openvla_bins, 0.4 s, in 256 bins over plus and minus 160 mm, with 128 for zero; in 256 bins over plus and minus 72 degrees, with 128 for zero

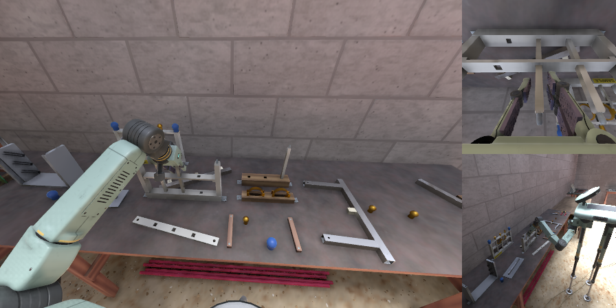R -209 52 606, 2 39 92, -100 -4 4, 30. Base. Head 4 35. Camera 558, 0 -82 -57

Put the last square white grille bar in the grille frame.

128 110 78 128 128 128 89 128 128 128 128 128
